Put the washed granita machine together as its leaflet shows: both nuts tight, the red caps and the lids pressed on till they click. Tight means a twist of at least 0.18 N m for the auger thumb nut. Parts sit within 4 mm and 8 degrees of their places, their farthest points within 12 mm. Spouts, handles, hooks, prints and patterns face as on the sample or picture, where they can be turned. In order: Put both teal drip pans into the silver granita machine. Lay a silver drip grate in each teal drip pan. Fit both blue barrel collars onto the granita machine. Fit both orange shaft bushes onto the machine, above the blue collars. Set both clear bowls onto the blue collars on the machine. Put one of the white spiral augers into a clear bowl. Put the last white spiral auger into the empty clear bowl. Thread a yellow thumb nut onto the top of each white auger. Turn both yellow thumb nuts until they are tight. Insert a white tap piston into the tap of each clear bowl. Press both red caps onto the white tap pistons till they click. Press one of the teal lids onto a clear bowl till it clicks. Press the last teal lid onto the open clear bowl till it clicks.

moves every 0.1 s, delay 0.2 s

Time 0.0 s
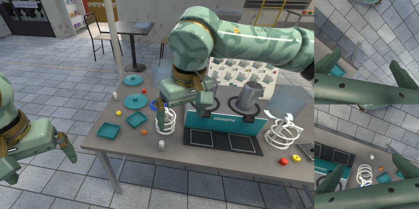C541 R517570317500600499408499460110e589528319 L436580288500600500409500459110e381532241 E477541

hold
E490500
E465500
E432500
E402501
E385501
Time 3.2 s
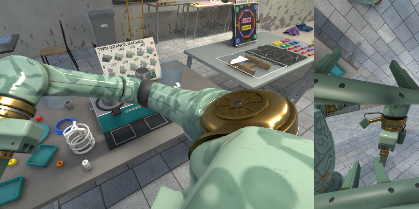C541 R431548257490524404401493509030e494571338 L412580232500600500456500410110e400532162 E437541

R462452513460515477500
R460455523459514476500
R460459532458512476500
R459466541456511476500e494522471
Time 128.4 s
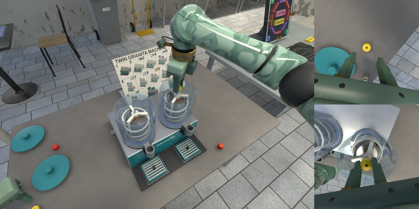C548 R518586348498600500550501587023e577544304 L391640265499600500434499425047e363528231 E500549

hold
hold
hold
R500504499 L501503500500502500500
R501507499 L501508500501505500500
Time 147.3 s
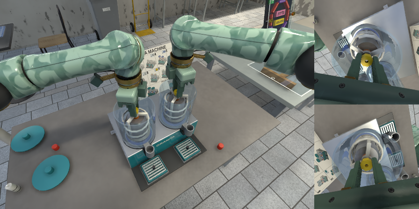C548 R518592348500600499515499401024e577530305 L481592327499600501529500596024e415547301 E500549

R498500499500553500500 L501500499499554500500
R499500499500552500500e496485499 L501500499499553500500e506518497
R499500499500552501500 L501500499499553500500
R499500499500548500500 L500500498499549500500
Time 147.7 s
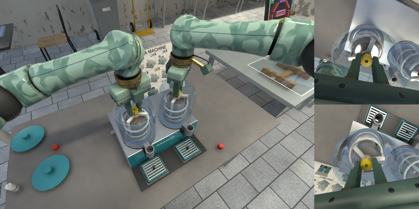C548 R518592348500600499440499420024e576524304 L481592327499600501589500547024e417555299 E500549

R499500499500531500500 L500500499499532500500
hold
hold
hold
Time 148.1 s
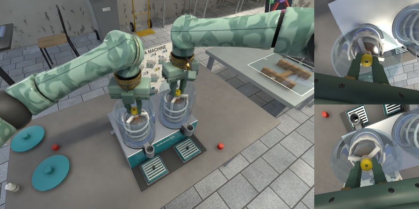C548 R518592348499600499407499465024e575521304 L481592327500600501600500492024e418559299 E500549

R499500499500500500514 L500500499500500500514
R499500499500496500500 L500500498500497500500
R499500500500478500500 L500499499499479500500
R500499500500458501500 L500499500499459500500e497487503
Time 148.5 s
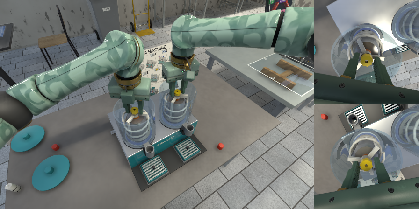C548 R518592348499600499407499463038e575521304 L482592326500600501600500493038e418559298 E500549

R501499500500449501500 L500499500500449500500
R501500500501448500500 L500499499500447500500
R500500500501447500500e502510501 L500499499500447500500e495485502
R500499499500447500500 L500500500500448500500
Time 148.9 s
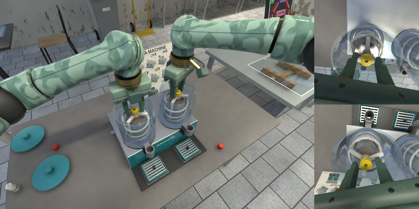C548 R518592348499600499452498412038e576527305 L482592326500600500581500558038e416552300 E500549

R500499499500447500500 L500500500500448500500
R500500499500448500500 L500499500500447500500
R500500500501448500500 L500499499500448500500e499485502
R500499499501448500500 L500499499500448500500
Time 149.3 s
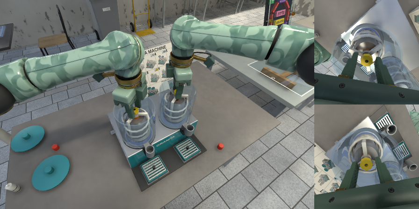C548 R518592348499600499528499404038e577532305 L482592327500600500517500599038e415545301 E500549

R500500499500448500500 L500499499500448500500
R500500499500447500500 L500499500499447500500
R500500500501447500500 L500499500499447500500e500486501
R500499500501448500500 L500499499500448500500
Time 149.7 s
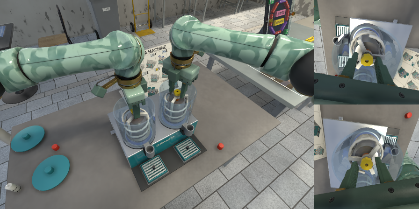C548 R518592348499600499588500452038e577538305 L482592327500600500442500581038e414538301 E500549

R500499499500448500500 L500500499500448500500
R500499499500448500500 L500499500500448500500
R500500500500448500500 L500499500500448500500
R500500500500448500500 L500499499500447500500
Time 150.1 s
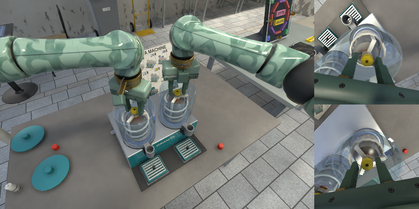C548 R518592348499600500596501528038e577543304 L482592326500600500401500517038e415531301 E500549

R500500499500448500500 L500500499500448500500e501486499
R500500499500451500500 L500500499500452500500
R500500499501469500500 L500499499500469500500
R500499500501489500483 L500499500500489500483
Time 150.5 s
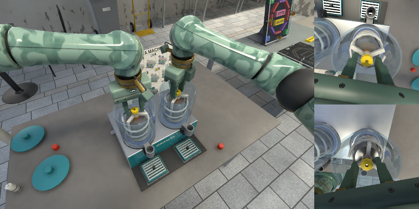C548 R518592348498600500544501590038e576549304 L482592327500600500421500439038e416525301 E500549

hold
hold
hold
R499499499500504500500 L500500499500504500500
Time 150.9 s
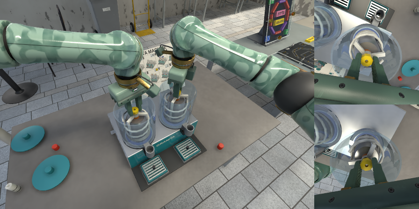C548 R518592348498600500541500591024e576550303 L482592327500600500423500436024e416524301 E500549

R499500499500522500500 L500500499500522500500
R499500499500541501500 L500500500500541500500
R499500499500551501500 L501500500500551500500
R499500499500553500500 L501500500500553500500e499519501
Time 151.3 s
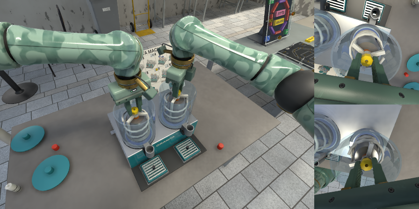C548 R518592348499600501567500574024e577547304 L482592326500600500407500462024e415526301 E500549

R499500499500552501500 L501500500500553500500
R499500499500553501500 L501500500500553499500
R499500499500553500500 L501500500500553499500
R499500499500553500500 L501500500500553499500
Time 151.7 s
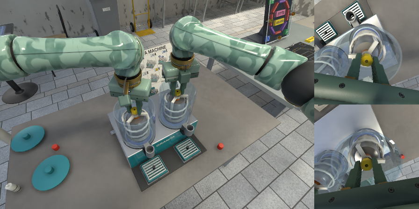C548 R518592348500600500600500505024e577542304 L482592327499600500408500538024e415534301 E500549

R499500499500553501500 L501500500500553499500e500519499
R499500499500553500500 L501500499500554499500
R499500499500552500500e500484500 L501500499500553499500
R499500499500553500500 L501500499499553499500
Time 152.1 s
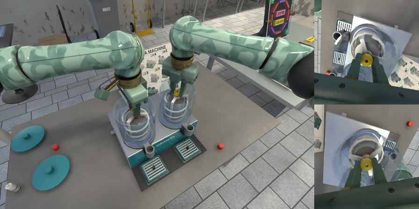C548 R518592348500600500574500433024e577537305 L481592327499600500462499592024e414541301 E500549

R499500499500553500500 L501500499499554499500
R499500499500553500500 L501500499500553499500e503519498
R499500499500553501500 L501500499500553499500
R499500499500552501500 L501500499499553500500
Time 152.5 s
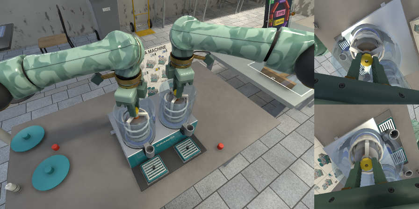C548 R518592348500600499504499400024e577530305 L481592327499600500539500592024e415547300 E500549

R499500499500552500500 L501500499499553500500e505519497
R499500499500553500500 L501500499499554500500
R499500499500553500500e495484499 L500500499499554500500
R499500499500549500500 L500500499499550500500
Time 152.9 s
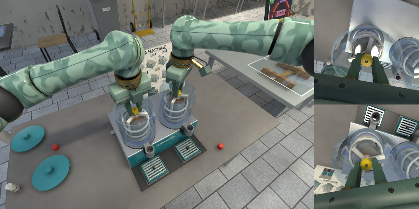C548 R518592348499600499432499426024e576525305 L481592327499600501592500538024e417555299 E500549

R499500499500531500500 L500500499499532500500
hold
R499500499500502500500
hold
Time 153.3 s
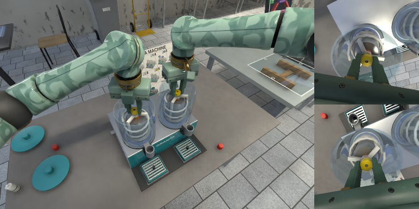C548 R518592348499600499406499465024e574521304 L481592327499600501600501491024e418558299 E500549

hold
R499500499500499500514 L500500499499500500514
R499500499500495500500 L500500499499497500500
R500499500500477500500 L500500499499478500500e498496501
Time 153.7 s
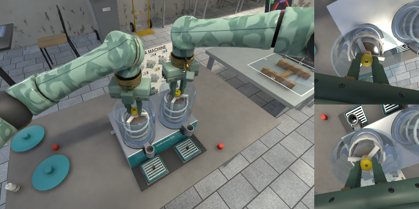C548 R518592348499600499406499466038e574521304 L481592327499600501600501491024e418558299 E500549

R500499500500458500500 L500500499500458500500
R500499500500449500500 L500500499500449500500
R500499499500448500500 L500500499499448500500
R501500499500448500500 L500499499500448500500e496485502
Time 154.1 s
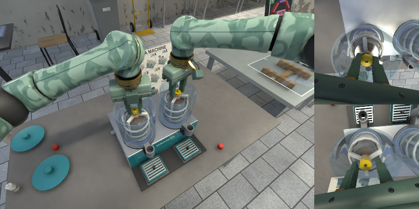C548 R518592348499600499436498423038e575525305 L482592327499600501591500541038e417554300 E500549

R501500499500448500500 L500499499500448500500
R500500500500448500500 L500499500500447500500
R500500500501448500500 L500499500500447500500
R500500500500447501500e502510500 L500499500500447500500e498486502
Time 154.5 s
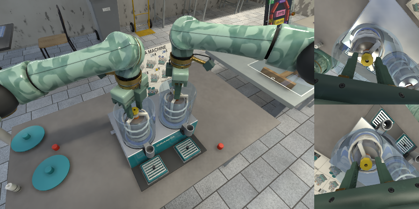C548 R518592348500600499508499400038e577532305 L482593327499600500536500593038e415547301 E500549

R500499499500447500500 L500499499500448500500
R500499499500447500500 L500499499500448500500
R500500499500448500500 L500499500500448500500
R500500500501448500500 L500499500500448500500
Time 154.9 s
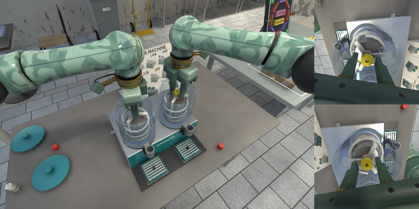C548 R518592348500600499582500443038e577536305 L482592326499600500450500587038e415540301 E500549

R500500499501448500500 L500499499500448500500
R500499499500448500500 L500499499500448500500e500488500
R500499499500447500500 L500500499500447500500
R500500500500448500500 L500500500500447500500
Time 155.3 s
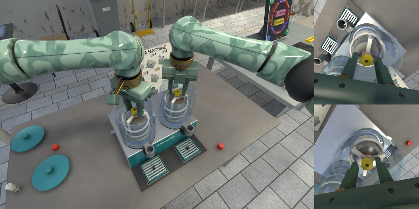C548 R518592348499600500600501508038e577542304 L482592326499600500406499535038e415533301 E500549

R500500500500448500500 L500499500500448500500
R500500500500448500500 L500499499500448500500
R500500499500451500500 L500499499500451500500
R500500499500469500500 L500499499500469500500
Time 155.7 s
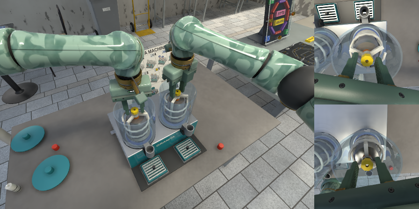C548 R518592348499600500565501576038e577547304 L482592327500600500409499459038e416526301 E500549

R500499500500489500483 L500499500500489500483
L500500499
R500499499500500500500
hold
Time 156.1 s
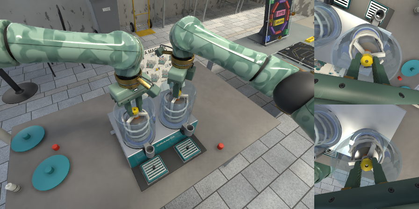C548 R518592348498600500541501591024e576549303 L482592326500600500424499435025e416524301 E500549

R500499499500504500500 L500500500500504500500
R500499499500522500500 L500500500500522499500
R499499499500541500500 L500500500500541499500
R499499499500550500500 L500500500500551499500
R499499499500553500500 L501500500500553499500e496520500
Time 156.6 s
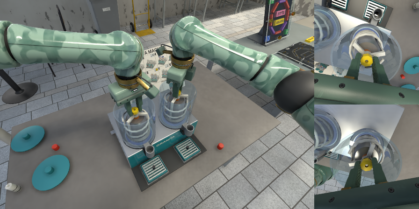C548 R518592348499600500560501580024e577547304 L482592326500600499411499454025e415526301 E500549

R499499498500553500500 L501500500500553499500
R499499498500553500500 L501500500500553499500
R499499498500553500500 L501500500500553499500
R499499498500553500500 L501500500500553499500
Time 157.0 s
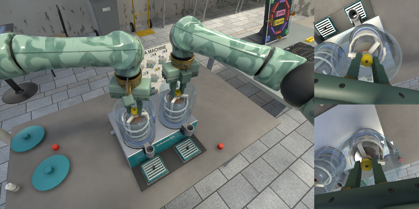C548 R518592348499600500600501505024e577542304 L481592326499600500408499538025e415533301 E500549

R499499498500553500500 L501500500500553499500e500520499
R499499498500552500500 L501500500499553499500
R498499499500552500500 L501500499499553499500
R498499499500553500500 L501500499499553499500
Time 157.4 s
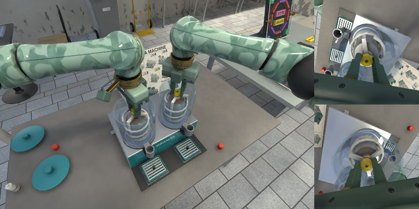C548 R518592348499600500580500440024e578537305 L481592326499600500453499588025e415540301 E500549

R498499499500553500500e497484501 L501500499499553499500e502519498
R498499499499553500500 L501500499499554499500
R498499499499552500500 L501500499499554499500
R498499499499553500500 L501500499499553500500
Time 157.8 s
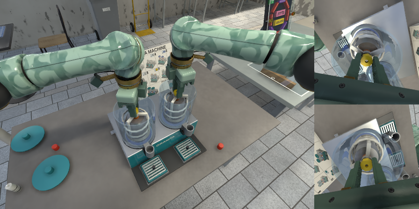C548 R518592348500600500515500401024e577531305 L481592327499600501529500596025e415547300 E500549

R498499499499553500500 L501500499499553500500e505518497
R498499499500552500500 L501500499499553500500
R498499499500552500500 L501500498499553500500
R499500499500549501500e495485499 L500500498499550500500e506517497
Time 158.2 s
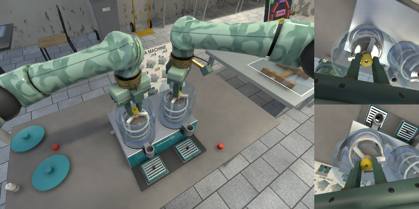C548 R518592348499600499440499420024e576525305 L481593327500600501588500547025e417554299 E500549

R499499499500531501500 L500500498499532500500
R499499500500512500500
hold
hold
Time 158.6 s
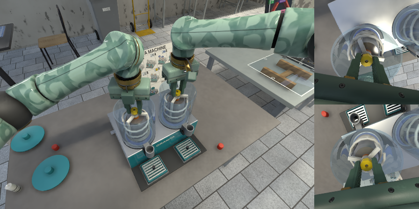C548 R518592348499600499407499464024e575521304 L481592327500600501600500492025e418559298 E500549

R499499500500499501514 L500500498499501500513
R499499500500496501500 L500500498499497500500
R499500500500478500500 L500500500500478500500
R500500499500458500500 L500499500500459500500
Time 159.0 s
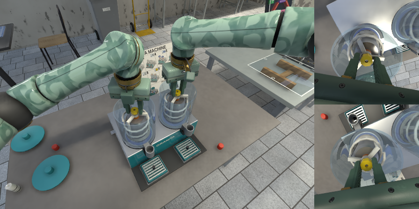C548 R518592348498600499407498464038e575521304 L482593326500600500600500492038e418559298 E500549

R500499499500449500500 L500499500500450500500e495484503
R500499499500448500500 L500499499500448500500
R500500500500448500500 L500499499500447500500
R500500500500447500500 L500499500500447500500e497485503
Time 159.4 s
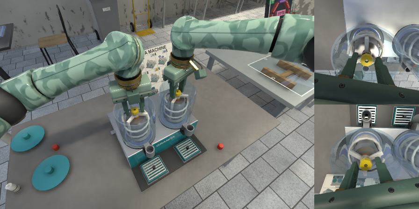C548 R518592348499600499444499417038e576527305 L482593327500600500587500550038e416553300 E500549

R500500499500448500500 L501499500499448500500
R500500499501448500500 L500500499499448500500
R500499499501447500500 L500499499500447500500
R500499499500447500500 L500499500500448500500
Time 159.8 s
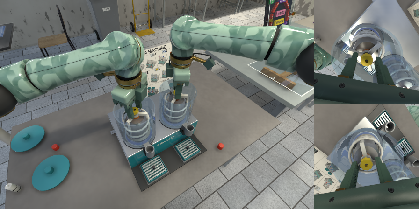C548 R518592348500600499519499402038e577533305 L482592326500600500526500597038e415545301 E500549

R500500500500448500500 L500499500500448500500e499487501
R500500500500448500500 L500499500500447500500
R500499499500448500500 L500500499500448500500
R500499499501448500500 L500499499500448500500
